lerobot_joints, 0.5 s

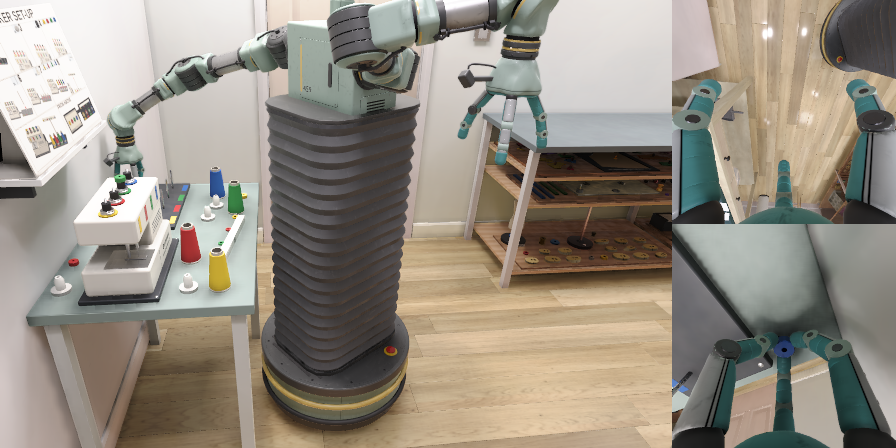R joints 55 63 -86 49 116 -69 95, 422 -630 21, 0 0 -100, -5 -100 0, 18, tips 0 -16 146, 15 8 146, -16 9 146. L joints 106 24 65 110 24 127 86, 164 585 441, 0 0 -100, 0 -100 0, 142, tips 0 82 147, 71 -41 147, -71 -41 147. Torso joints 403. Base. Camera 956 997 698, -61 -65 -46, -74 67 3
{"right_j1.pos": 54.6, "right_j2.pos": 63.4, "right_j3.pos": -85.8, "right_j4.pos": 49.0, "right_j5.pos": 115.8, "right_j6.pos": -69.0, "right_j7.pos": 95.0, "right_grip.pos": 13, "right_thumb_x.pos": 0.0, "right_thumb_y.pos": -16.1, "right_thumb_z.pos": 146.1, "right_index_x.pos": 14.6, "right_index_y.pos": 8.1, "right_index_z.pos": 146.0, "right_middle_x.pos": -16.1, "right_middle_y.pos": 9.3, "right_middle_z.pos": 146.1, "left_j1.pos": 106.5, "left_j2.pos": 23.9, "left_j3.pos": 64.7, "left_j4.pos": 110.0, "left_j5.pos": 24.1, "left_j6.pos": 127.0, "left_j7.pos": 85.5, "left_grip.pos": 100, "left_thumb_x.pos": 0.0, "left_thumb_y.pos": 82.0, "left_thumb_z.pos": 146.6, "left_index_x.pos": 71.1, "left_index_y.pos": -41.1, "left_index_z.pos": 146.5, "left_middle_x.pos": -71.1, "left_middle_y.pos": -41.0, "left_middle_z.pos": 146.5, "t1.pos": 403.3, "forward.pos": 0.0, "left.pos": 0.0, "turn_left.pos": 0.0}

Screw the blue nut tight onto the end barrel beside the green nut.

{"right_j1.pos": 62.5, "right_j2.pos": 70.7, "right_j3.pos": -86.5, "right_j4.pos": 77.7, "right_j5.pos": 105.8, "right_j6.pos": -75.6, "right_j7.pos": 91.6, "right_grip.pos": 3, "right_thumb_x.pos": 0.0, "right_thumb_y.pos": -4.1, "right_thumb_z.pos": 140.1, "right_index_x.pos": -1.0, "right_index_y.pos": -0.6, "right_index_z.pos": 137.7, "right_middle_x.pos": 0.4, "right_middle_y.pos": 0.4, "right_middle_z.pos": 136.7, "left_j1.pos": 106.5, "left_j2.pos": 23.9, "left_j3.pos": 64.7, "left_j4.pos": 109.9, "left_j5.pos": 24.0, "left_j6.pos": 127.0, "left_j7.pos": 85.6, "left_grip.pos": 100, "left_thumb_x.pos": 0.0, "left_thumb_y.pos": 82.0, "left_thumb_z.pos": 146.6, "left_index_x.pos": 71.1, "left_index_y.pos": -41.1, "left_index_z.pos": 146.5, "left_middle_x.pos": -71.1, "left_middle_y.pos": -41.0, "left_middle_z.pos": 146.5, "t1.pos": 403.0, "forward.pos": 0.0, "left.pos": 0.2, "turn_left.pos": 0.0}
